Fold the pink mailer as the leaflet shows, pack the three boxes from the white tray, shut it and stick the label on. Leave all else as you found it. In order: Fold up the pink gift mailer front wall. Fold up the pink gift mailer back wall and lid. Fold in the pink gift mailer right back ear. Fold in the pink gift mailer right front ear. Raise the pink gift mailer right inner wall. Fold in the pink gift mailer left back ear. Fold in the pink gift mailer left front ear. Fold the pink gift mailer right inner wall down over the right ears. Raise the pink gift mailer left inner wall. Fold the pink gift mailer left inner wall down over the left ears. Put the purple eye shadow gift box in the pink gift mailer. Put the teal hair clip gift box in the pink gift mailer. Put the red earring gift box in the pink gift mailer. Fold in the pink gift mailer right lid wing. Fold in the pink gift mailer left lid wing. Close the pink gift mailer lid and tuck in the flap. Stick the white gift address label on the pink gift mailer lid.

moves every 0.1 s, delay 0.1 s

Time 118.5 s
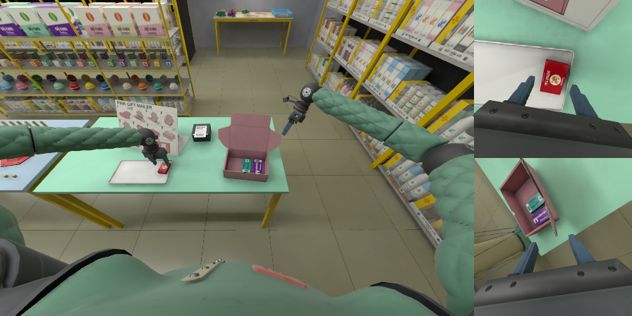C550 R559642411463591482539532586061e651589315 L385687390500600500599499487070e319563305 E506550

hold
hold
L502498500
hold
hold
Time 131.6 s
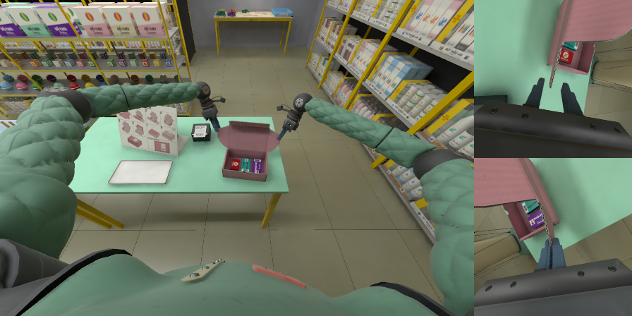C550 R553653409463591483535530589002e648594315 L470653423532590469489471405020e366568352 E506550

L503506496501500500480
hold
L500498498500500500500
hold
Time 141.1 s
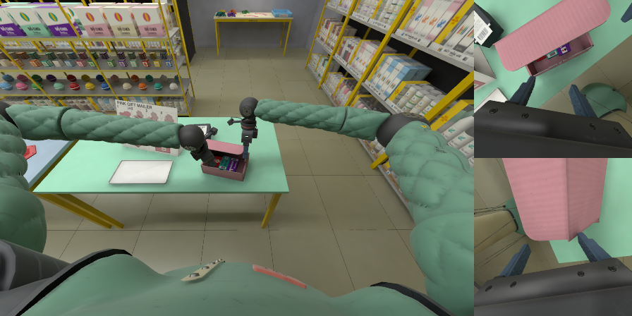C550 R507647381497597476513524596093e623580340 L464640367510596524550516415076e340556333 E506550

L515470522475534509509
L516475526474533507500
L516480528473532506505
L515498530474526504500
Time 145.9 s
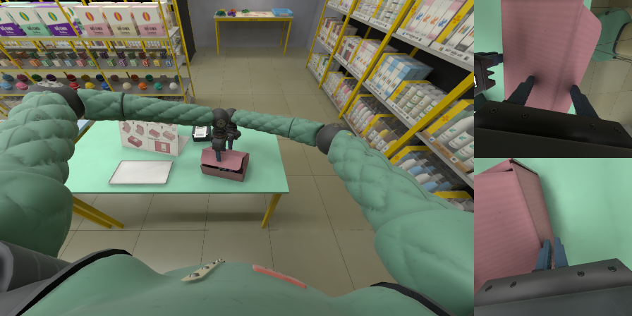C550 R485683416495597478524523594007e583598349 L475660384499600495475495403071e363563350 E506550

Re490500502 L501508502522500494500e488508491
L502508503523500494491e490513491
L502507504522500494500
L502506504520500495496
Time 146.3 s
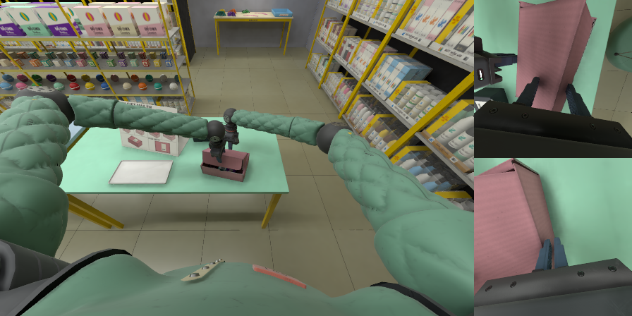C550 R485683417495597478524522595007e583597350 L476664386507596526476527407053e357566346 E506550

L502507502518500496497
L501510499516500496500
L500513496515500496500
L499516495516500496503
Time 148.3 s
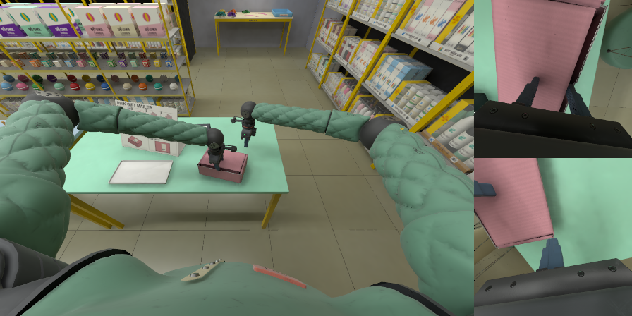C550 R511665402497599490524510596000e617585341 L470671385503599511475512404054e356566346 E506550

R502505466 L459483537511500498500
L459483538513500497496
R500499497500500500500 L461485541514499497500e479494482
L463488544515497498500
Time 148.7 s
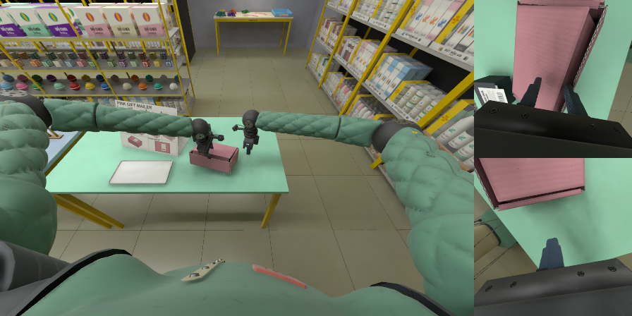C550 R512666394498600493524507597000e622586339 L454665401508596528477529407045e344562336 E506550

L469491548515494498500
L474497550516491498496
L477501555516490498500
L480503555516488499500e511514509
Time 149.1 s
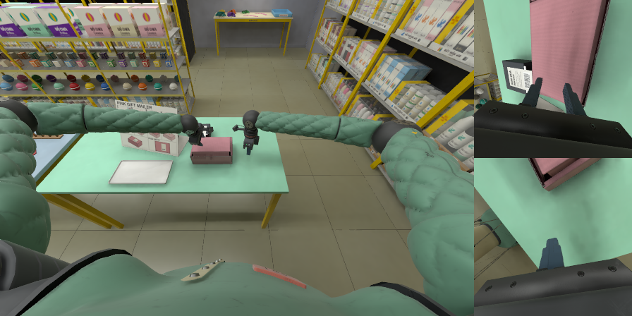C550 R512667394498600493524507597000e622586339 L442664422506587548488549414042e341565332 E506550

R500498499 L482503553516487499500e515516512
L484503551516488499500e517519513
L489508529512491499500
L495512505507495499500
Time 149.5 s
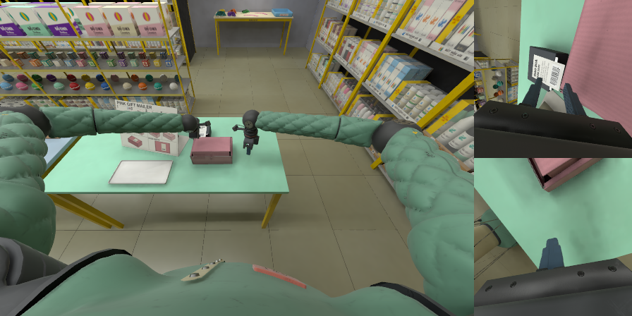C550 R512666394498600493524507597000e622586338 L435666441498576565501565424042e344570334 E506550

L500509493504498500500
L501503494
hold
hold
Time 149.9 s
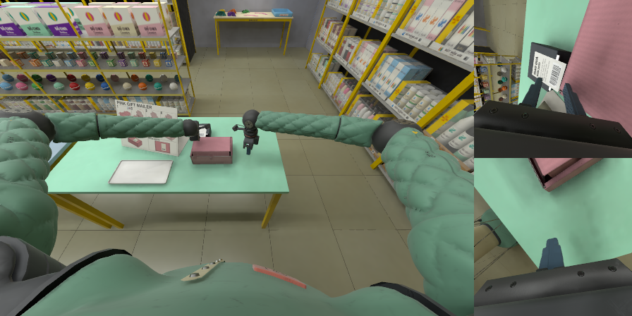C550 R512666394498600493524507597000e622586339 L435669439497574567503567426042e344573334 E506550

hold
hold
R490498506501498502512
R477497514503495504532
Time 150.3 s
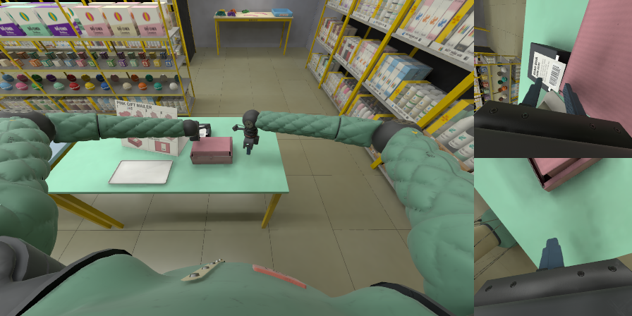C550 R510666395497600494523507597000e621586339 L435669439497574567503567426042e344573334 E506550

R465495521504493506500
R458495526505492508540e465507515
R454494529505491509525e460507516
R453494529505490509525e460508514 L501498499
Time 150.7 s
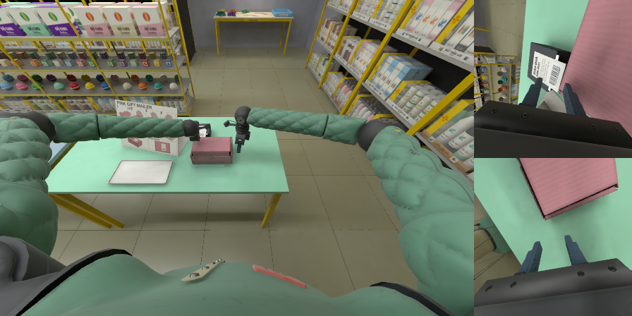C550 R492665407487599499510503599063e609588344 L435669439497574567503567426042e344573334 E506550

R454494528505491509500e458510513
R453496528506492508505e456511512
R455500525505494506500e453510512
R457506520503496504500
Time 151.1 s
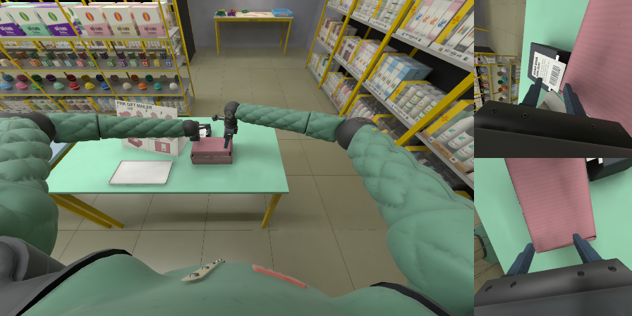C550 R475664417478597502500498600076e594591349 L435669439497574567503567426042e344573334 E506550

R465512515
R472517510
R485522505
R496523500
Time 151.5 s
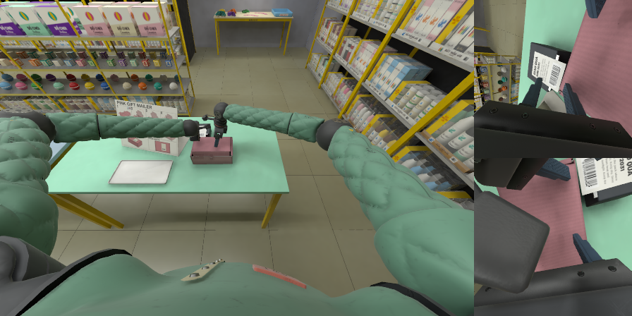C550 R463672422476597502499497600076e581595350 L435669439497574567503567426042e345573334 E506550

R502518498
R502513498
R501509499e488506500
R501508499e489504500
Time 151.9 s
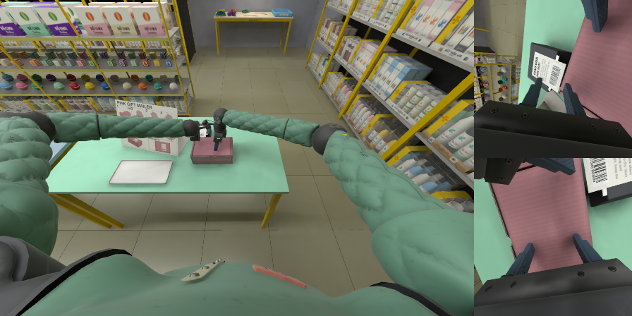C550 R463678421476597503499497600076e580598350 L435669439497574567503567426042e344573334 E506550

R501506499
R502506498
R508506492
R515506484
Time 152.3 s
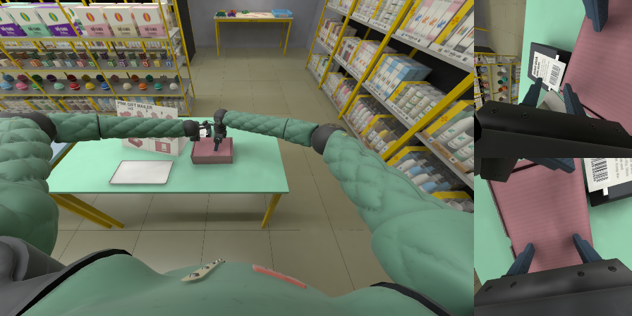C550 R464678421476597503499497600075e581598350 L435669440497574567503567426042e345573335 E506550

R521506479
R521506477
R520505477
R520505477
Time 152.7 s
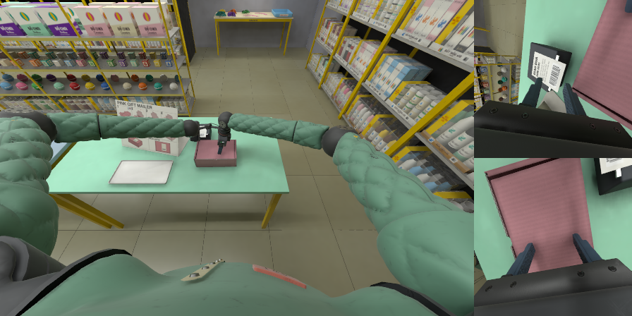C550 R471678413476597503499497600075e591599347 L435669439497574567503567426042e345573334 E506550

R519505478
R520505478e518503493
R520505477e518502493
R519504479
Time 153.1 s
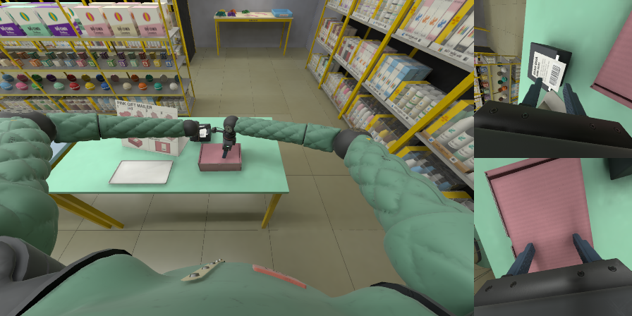C550 R478678406476597503499497600075e601599344 L435669439497574567503567426042e345573334 E506550

R513502485
R505499493
R501496497
R500493499
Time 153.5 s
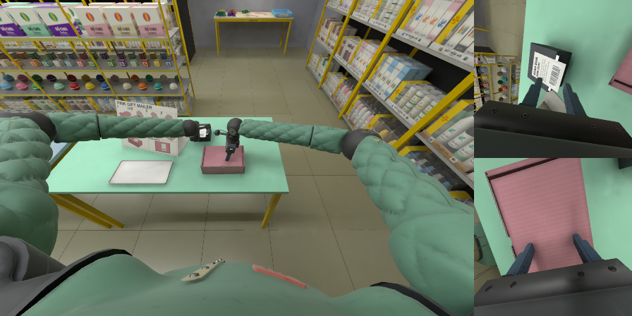C550 R481677402476597503499497600076e604598343 L435669439497574567503567426042e344573334 E506550

R500490499
R501490499
R501493498
R501496499
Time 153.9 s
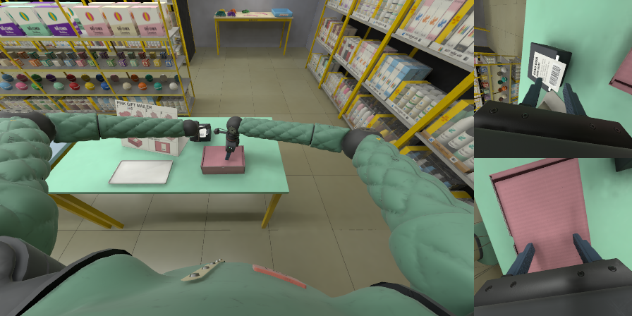C550 R481675402476597503499497600076e605597343 L435669439497574567503567426042e344573334 E506550

hold
hold
R509488501500499500482 L500514507499499500500
R520478504499499498460 L499526514499499500492
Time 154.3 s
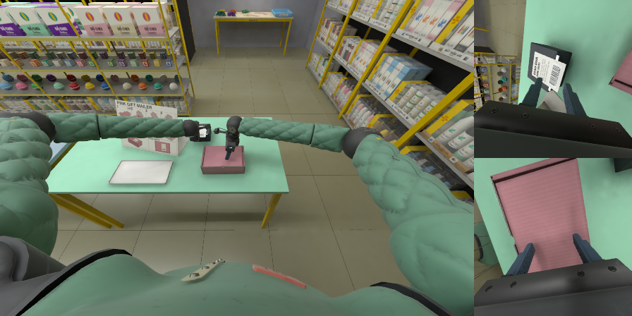C550 R483672403476597503498497600076e606596343 L435673441497575566503567425042e345574335 E506550

R536478509497499493460 L500526516
R546487511495499487460e503478506 L500515514500500500480
R552491512494499484460e499477508 L500504508
R549492512494499485464e497481507 L499498504501500500478
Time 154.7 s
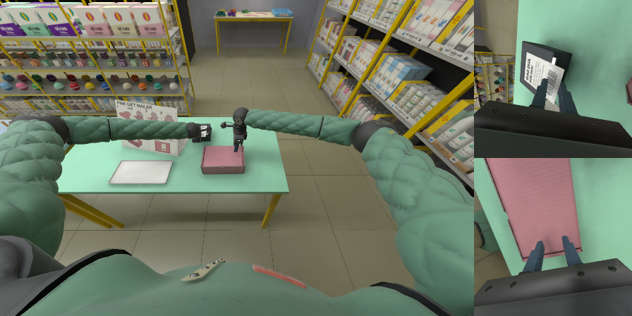C550 R499667407491600497497503600032e610587344 L434679446497575566503566425022e349578337 E506550

R532495507496500490500 L499496501
hold
R502501500499500499500
L500507497
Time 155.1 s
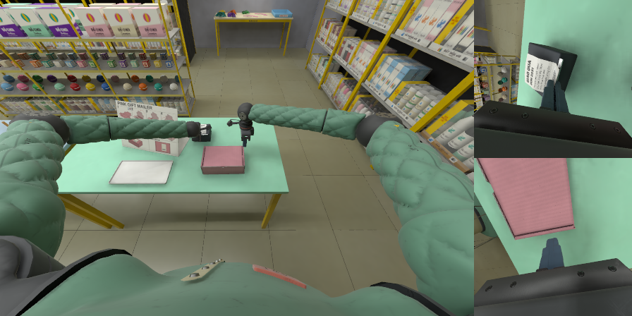C550 R507667410500600493498507600000e610584346 L434676448497573568503569427001e349578338 E506550

L500502497
R500498499 L500494497
L500482501499500500500e503491505
L500468508502500500500e503487506
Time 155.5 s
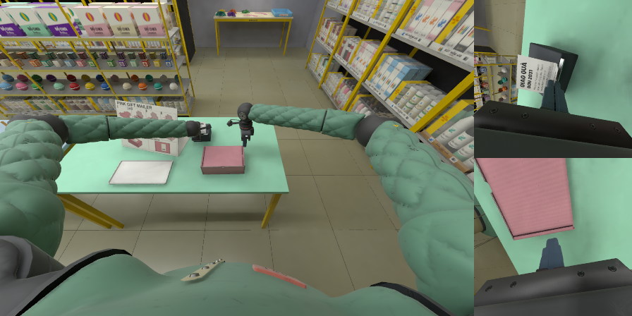C550 R507667409500600492498508600000e611584344 L434674447497573568503568427000e348576336 E506550

L500458519505500500500e506488508
L501459527506500500500e510489511
L505464530507500500500e515495514
L512473525507500501500
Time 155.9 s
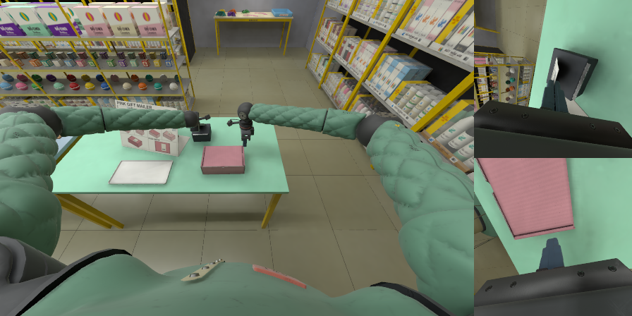C550 R507666409500600493497507600000e611584345 L434658458497567574503574433000e349570339 E506550

L521486499505500501500
L528494472503500500500
L532499455502500500500
L532498453502500500500e505510502
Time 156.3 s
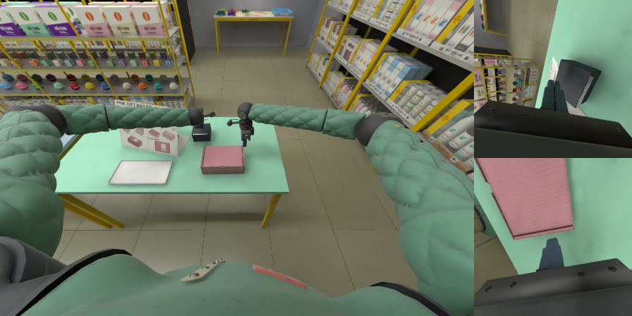C550 R507666409500600493497507600000e611584344 L444655450497564577503577436000e350572339 E506550

L532500454e507509504
L532501455501501500500e509510505
L532502455501501500500e511512506
L532501455502500500500e512512507
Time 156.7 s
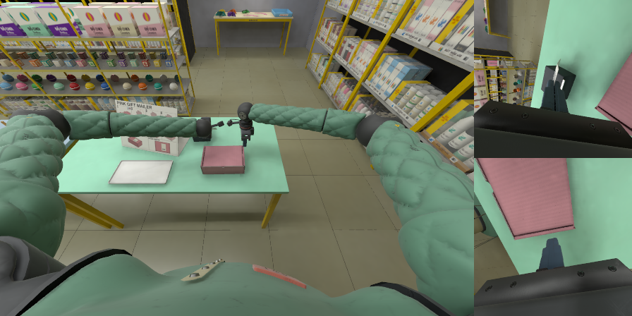C550 R507666409500600493498507600000e611584345 L457656433498562578503578438000e351576340 E506550

L532501454
L531500455501500500500
L531500454501501500500
L532500454e519514510
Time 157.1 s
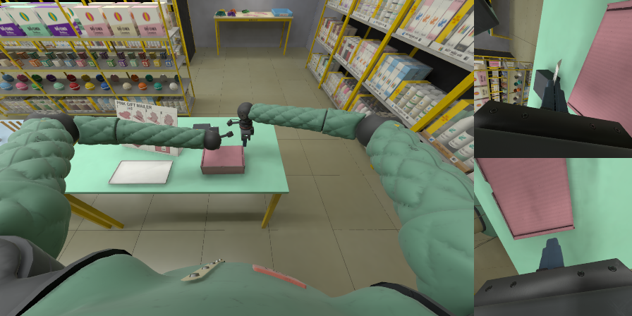C550 R507666409500600493497507600000e611584345 L469656414498561579503579439000e355581341 E506550

L532501455501500501500e522514512
L531500458502500501500e523515512
L520500472e516511508
hold
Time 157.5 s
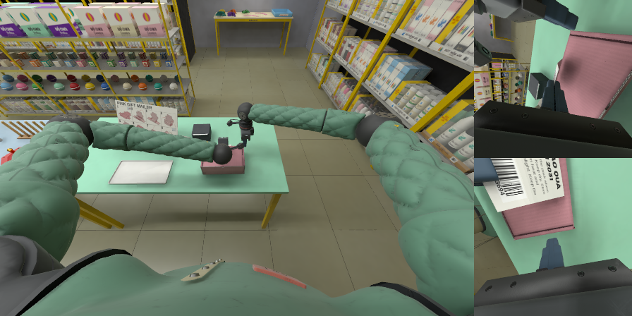C550 R506666409500600493498507600000e610584345 L480657398498559581502581441000e362586345 E506550

hold
hold
hold
hold
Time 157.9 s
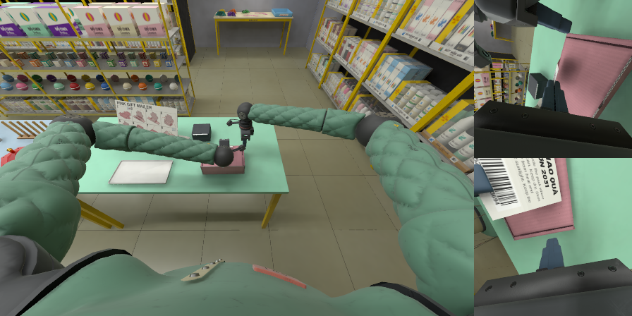C550 R506666409500600493497507600000e610584345 L480657398498559581502581441000e362586345 E506550

L501506500
R499499501 L501513500500501500500
R489501504501501499500 L501518495
R476503507 L500518490
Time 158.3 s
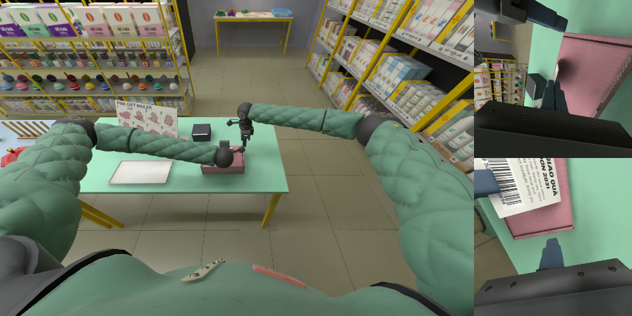C550 R505667410500600493498507600000e608584346 L480661398499559581501581441000e362588345 E506550

R463506506500500500500 L500520486
R458509505e455510513 L500519487e505512499
R457512503 L502519488e507510501
R462513502 L502516490
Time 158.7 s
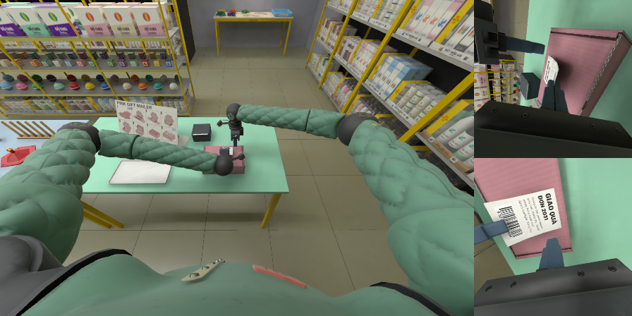C550 R489671413500600493498507600000e593587350 L480670394499559581502581441000e364593344 E506550

R473515500 L502513493
R484515499 L501509495
R494514499 L501505497
R498510498
